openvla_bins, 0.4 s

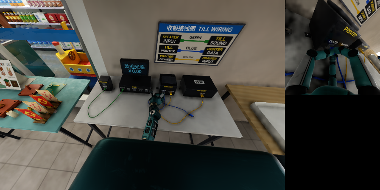R 174 -6 821, 62 -49 61, 78 40 -48, 1, tips 0 -4 146, 9 5 150, -10 6 150. Base. Head -85 50. Camera 1488, 0 -64 -76

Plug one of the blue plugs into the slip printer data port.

129 128 132 123 127 129 14 128 128 128 128 128 128 128 128 128 128 128 128 128 128
